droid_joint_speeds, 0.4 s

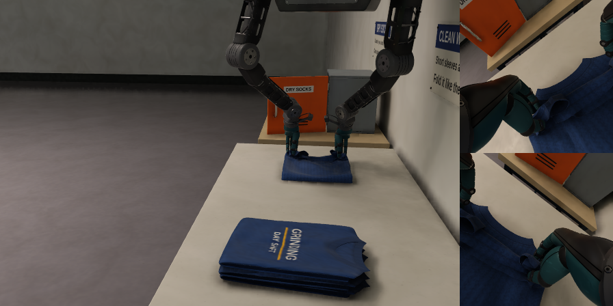R joints 5 -1 -51 52 -17 -35 43, 327 26 842, -18 -7 -98, 91 36 -19, 16, tips 15 32 124, 21 63 125, 4 63 126, -12 63 122. L joints -22 12 -21 79 -27 -38 64, 259 211 846, -17 -7 -98, -92 -34 19, 20, tips 15 -29 124, 21 -64 125, 4 -64 125, -12 -64 121. Torso joints 721. Base. Camera -1634 -548 1419, 83 48 -27, 50 -87 0

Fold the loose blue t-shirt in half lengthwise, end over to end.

[-0.05, 0.00, 0.04, -0.01, -0.33, 0.17, 0.24, 0.64, -0.001, -0.014, -0.001, 0.000, 0.015, 0.000, 0.000, 0.015, 0.000, 0.000, 0.019, 0.000, 0.00, 0.01, -0.06, -0.07, -0.40, 0.11, 0.40, 0.65, 0.003, 0.010, 0.000, 0.000, -0.016, 0.000, 0.000, -0.013, 0.000, 0.000, -0.016, 0.000, 0.000, 0.000, 0.000, 0.000]
